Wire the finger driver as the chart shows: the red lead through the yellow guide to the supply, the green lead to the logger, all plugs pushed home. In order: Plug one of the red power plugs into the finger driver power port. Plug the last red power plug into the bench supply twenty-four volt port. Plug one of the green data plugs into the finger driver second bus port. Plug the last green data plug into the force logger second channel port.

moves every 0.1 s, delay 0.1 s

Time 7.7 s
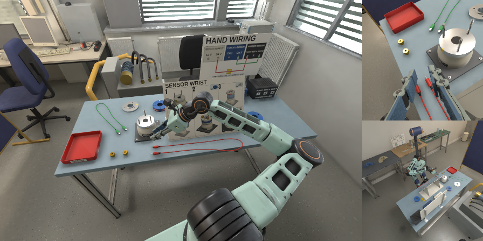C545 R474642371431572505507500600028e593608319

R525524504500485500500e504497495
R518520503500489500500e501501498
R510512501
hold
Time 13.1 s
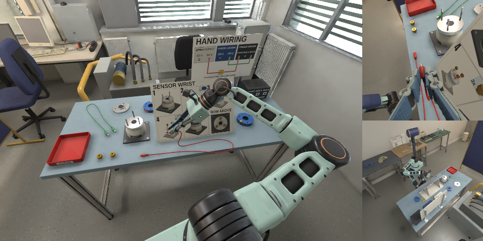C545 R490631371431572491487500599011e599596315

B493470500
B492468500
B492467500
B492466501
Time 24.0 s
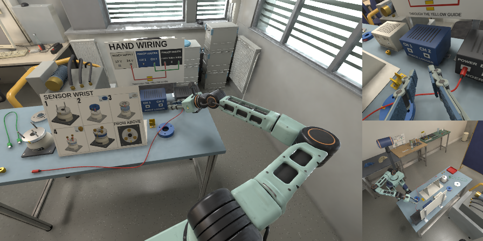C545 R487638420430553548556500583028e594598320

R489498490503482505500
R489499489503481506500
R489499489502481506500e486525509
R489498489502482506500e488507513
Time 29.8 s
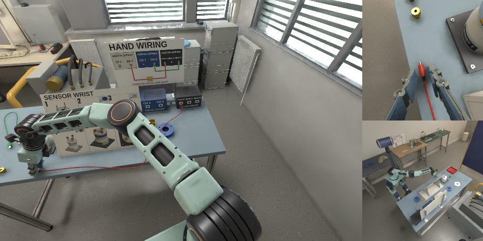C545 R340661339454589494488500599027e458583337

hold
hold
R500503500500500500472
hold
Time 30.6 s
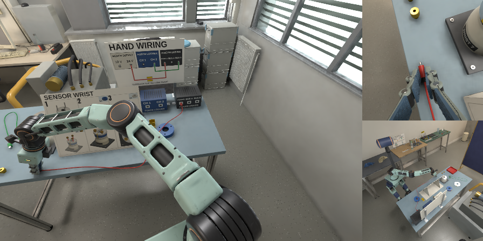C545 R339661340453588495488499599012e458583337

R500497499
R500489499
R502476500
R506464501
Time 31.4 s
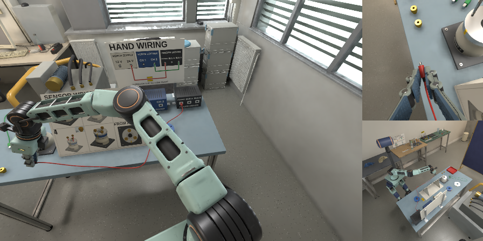C545 R349641341451587495488499599011e473568345

R551482511499499502500e555480521
R553486511499499502500e556484518
R555490511499499502500
R554494512
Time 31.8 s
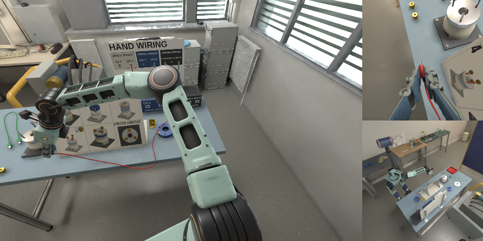C545 R374633346447585494487499599011e497560353

R555497513499500501500
R555498512499499502500
R555499512499499502500
R555500512499499502500
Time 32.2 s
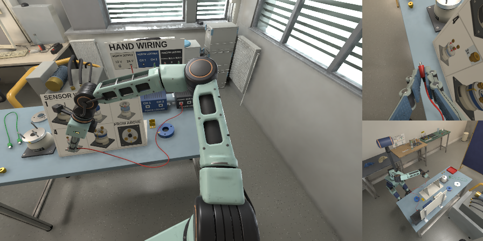C545 R395632350445583493487499599011e523558354

R555501512499499502500
R555501512499499502500e559514492
R554500512499499502500e557518489
R555500512499500502500
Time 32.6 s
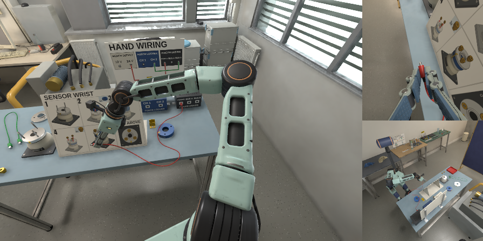C545 R422632356442581492486499599011e548562351

R555500512499500502500
R554500512499499502500
R555501513499499502500
R555500513499499502500
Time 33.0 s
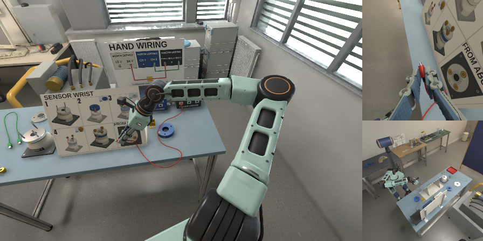C545 R443632360439579492486500599011e572570340

R554500513499499502500
R554501515500499503500
R553501520500499503500
R548502526499499503500
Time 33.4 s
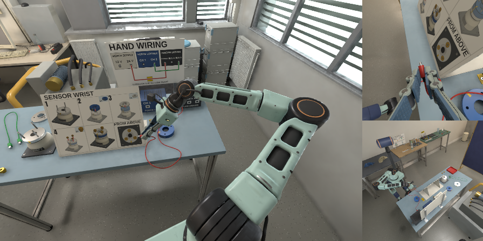C545 R466632366436576491485499599011e588580327

R542503535499499502500
R535503543499499503500
R525504550500500503500
R514505553500500503500
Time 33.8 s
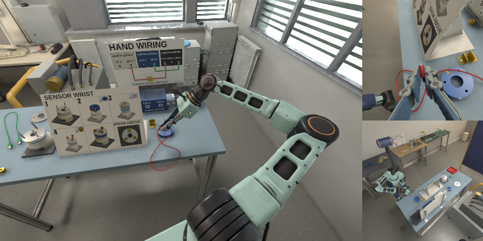C545 R484633382433573489484500599011e589588327

R505506555500500502500
R499506558500500502500
R490511552500500503500
R480518541500501505500
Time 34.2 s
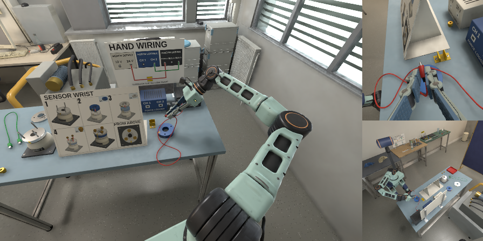C545 R485636406430570487483501598011e576593340

R475522526500501505500
R477521510500501505500
R483515502
hold
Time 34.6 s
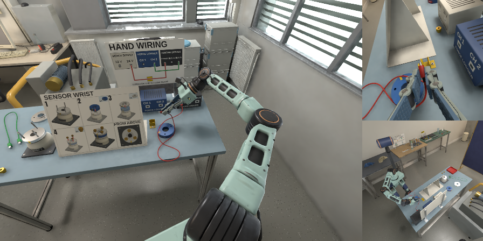C545 R476644414425565486483500598011e568600346

R498502500
hold
hold
R492505500499498505500
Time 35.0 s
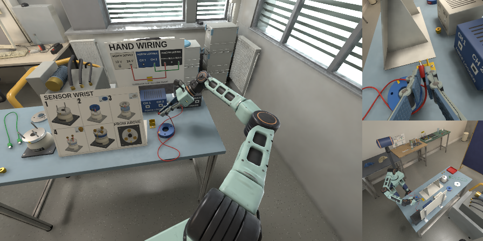C545 R475645414425565487483500599011e568600346

R483511500498497509500
R476517500498496511500
R473518499499496510500
R473514497499498507500
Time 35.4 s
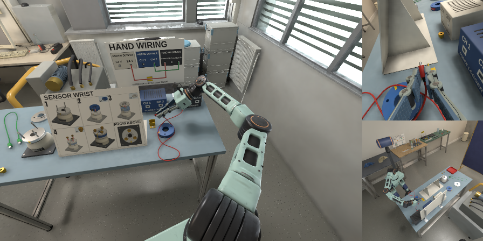C545 R465651414417553481477500597011e560610348

R475508496499500503500
R475504496500502500500
R473505496501503496500
R476507496502504490500
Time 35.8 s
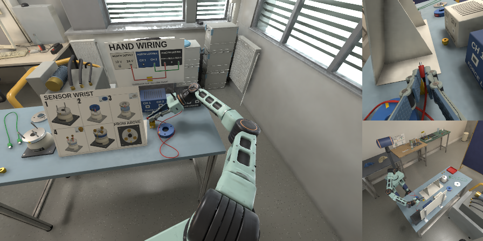C545 R455654413416551481478500598011e556612349

R478508496503505485500
R480508496503505484500
R483507496502505486500
R491505498502503492500
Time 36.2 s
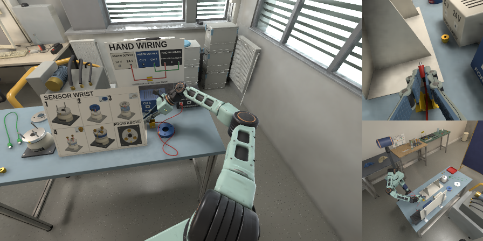C545 R446658411429570490486500599011e554601353

R497502500501501497500
hold
hold
hold
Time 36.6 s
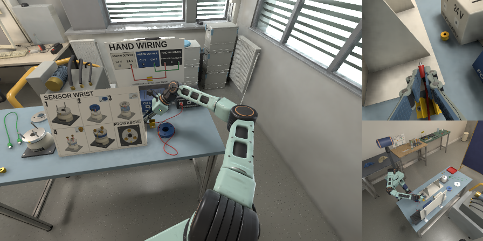C545 R445658411431572491487500599011e553600353

R499499504494505502500
R498499508488510505500
R497499510487512506500
R497498510487513506500
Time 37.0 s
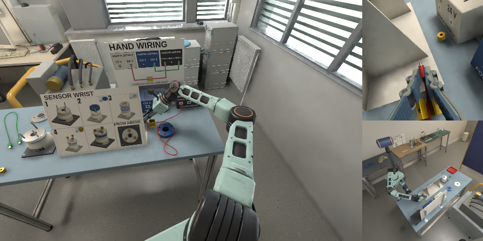C545 R444658413427567490496511599011e552603353

R496497509487513506500
R496498509487513507500
R495497510487513507500
R494497510487512506500
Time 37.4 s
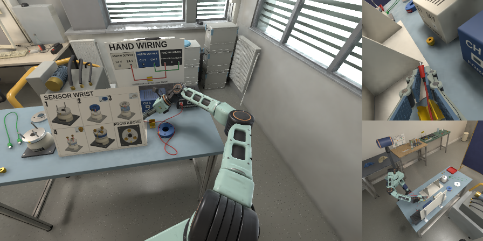C545 R442657417419558493514531594011e552607353

R493497510487512506500
R491496510486513507500
R491496509487513507500
R491497508487512506500
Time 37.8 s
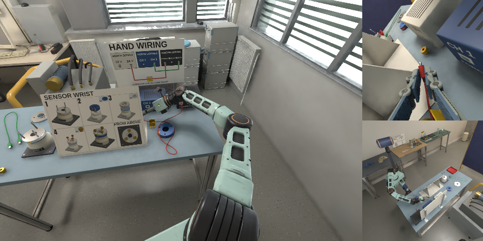C545 R439655421413549498526551582011e551611352

R491497507487512506500
R490497505487512506500
R494498503492508504500
hold
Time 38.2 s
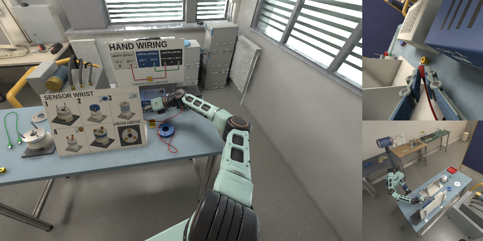C545 R435654424409541505534567566011e551613351

hold
R500500500
R499500500
R497503499498502501500
R493505498495504502500
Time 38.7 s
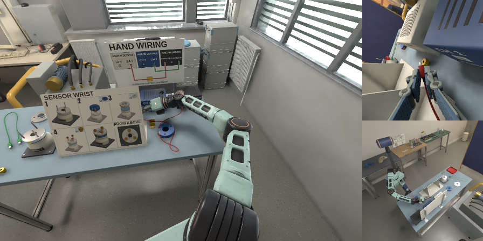C545 R435654424409541506535568565011e551613351

R489504497492507503500
R486502498490509504500
R485499500489511505500
R484497501488512506500
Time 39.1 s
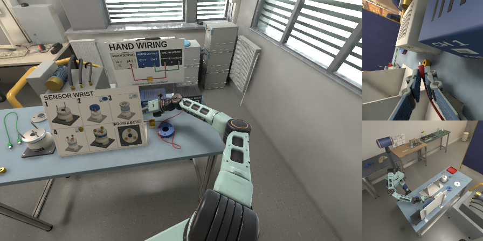C545 R430655423408537511537577551011e551615351

R484496502487512506500
R485495502487512506500
R487497501486512506500
R489499501487512506500
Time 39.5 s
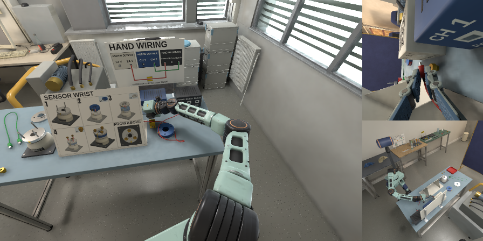C545 R423654424408532521537589528011e551614351

R493500501488512505500
R496501500489511505500e502499500
R499501500493506503500e502501499
hold
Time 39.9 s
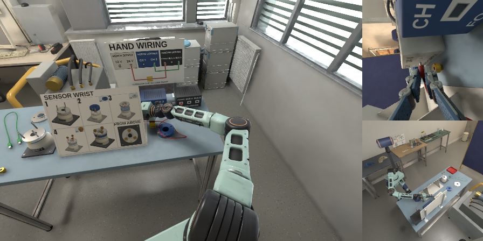C545 R420654424410529531532594506011e552613351

hold
hold
hold
R496501500
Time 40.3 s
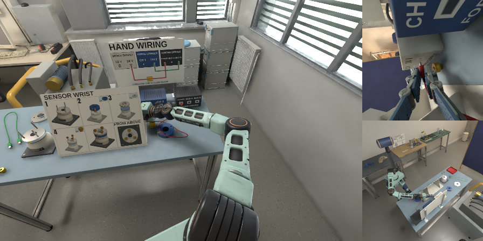C545 R420653424410529531532594505011e552613351

R494502500
R495502501
R498502503
R499501503
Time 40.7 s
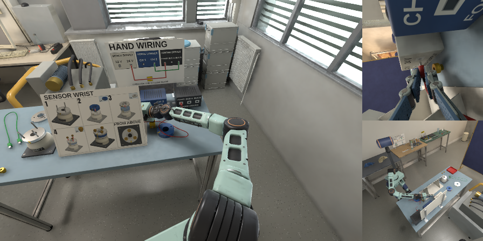C545 R418654425410529531532594505011e550614352

R499500504
R500499505501501500500
R500499505
R500499506
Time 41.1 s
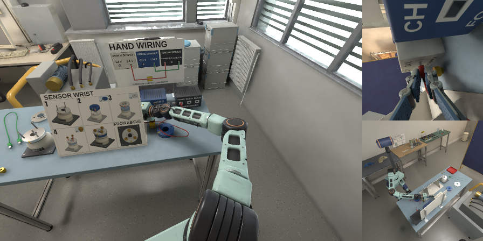C545 R418654426410529532532594506011e549614352

R499499509
R498499511
R498499513
hold
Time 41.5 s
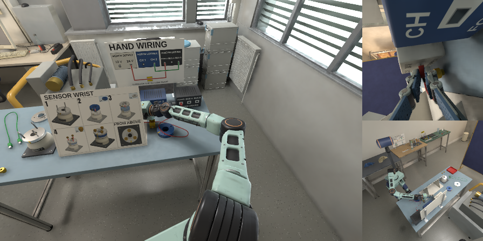C545 R417654428409530530533594506011e547615353

R498499510
R499499507
R500499505
R501499502
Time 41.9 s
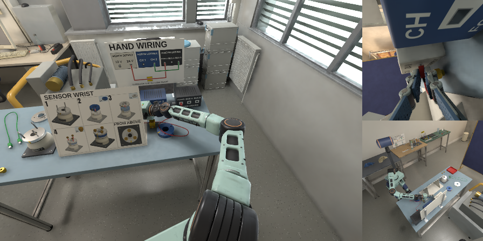C545 R417655428410529531533594506011e547615353

R501499500
hold
hold
R502498503
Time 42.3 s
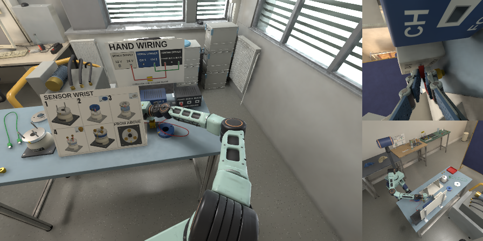C545 R418655427410529532533594506011e548615352

R502498504
R503498505
R503498505
R503498508
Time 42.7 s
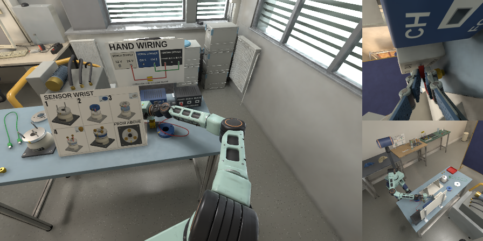C545 R418655428410530531533594506011e548615352

R502498511
R502498512
hold
R502498507
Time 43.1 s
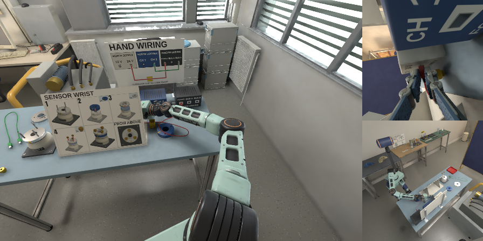C545 R418654429409530530533594506011e547615353

R502498501
R503498499
R503498497
hold
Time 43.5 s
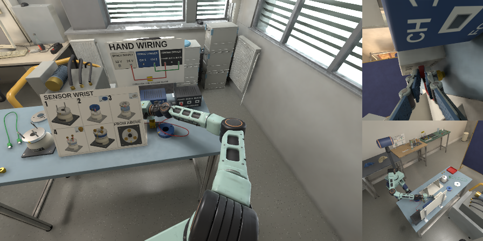C545 R418654428410529532533594506011e548614352

hold
R501499497500499500510
R501498497500499500505
hold
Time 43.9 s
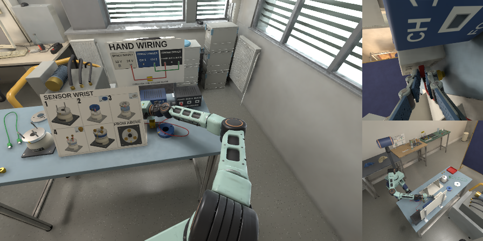C545 R418654428410529532532594506017e548614352

hold
R500500500
R503499500
R507497501
R511494501
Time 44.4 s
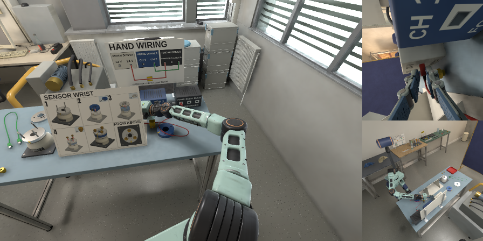C545 R419653428410529532533594506016e550614352

R514492500501499500500
R516493499505495498500
R518494500510491495500
R519494499513489494500
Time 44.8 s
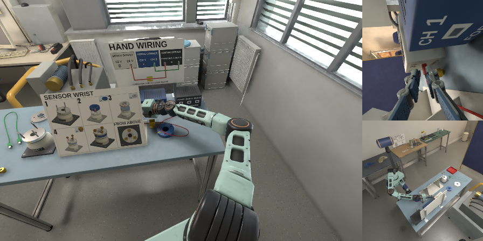C545 R426651428409530529534593513017e554614350

R519494498513489494500
R519494497513489494500
R519494496513488493500
R520494496513488493500
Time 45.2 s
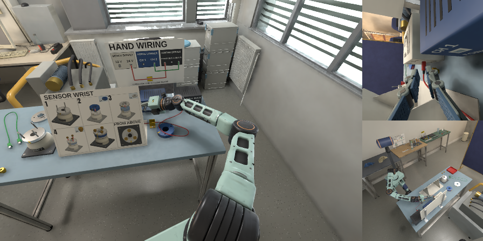C545 R434648427408534520539585536017e557613349

R521493496513489494500
R521492494513489494500
R521492492513488493500
R521492491513488493500
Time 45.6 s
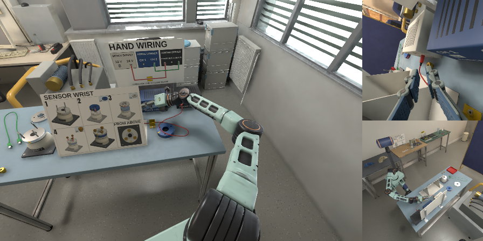C545 R443645425409540512539571559017e561610347

R521492490513489494500
R522492489513488494500
R522492488513488494500
R522493488513489493500
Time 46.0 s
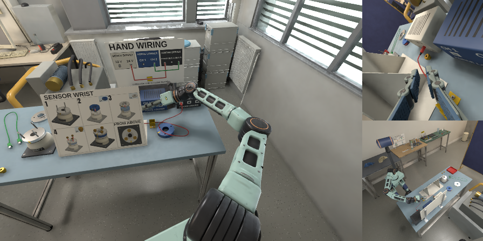C545 R453642420412547504533554578017e566607345

R521494487513489493500
R522495486512488493500
R522495485512488494500
R520495486513489494500
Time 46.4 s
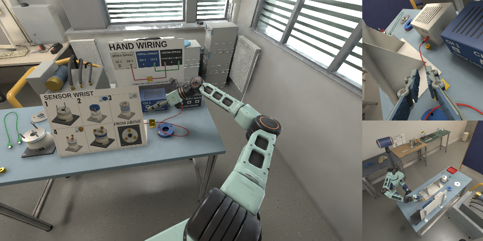C545 R463639414417556500523534591017e572602342

R518496486513488493500
R515498488513488493500
R512499490513489494500
R509499490513488493500
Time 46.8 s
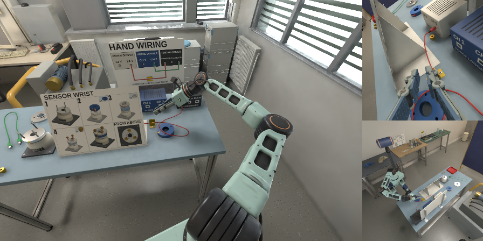C545 R470638409423564498509513599017e576598339

R507499492511489494500
R504500496507493496500
hold
hold
